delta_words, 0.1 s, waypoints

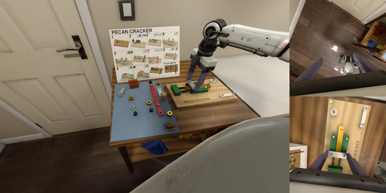R 262 376 463, 0 100 0, 18 0 -98, 78. L -440 249 -12, 0 100 1, 66 0 75, 128. Base. Head -29 46. Camera 439, 0 72 70, 100 0 0

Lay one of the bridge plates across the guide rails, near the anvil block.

R down 12 close 13 L left 1 B500500500 E502500
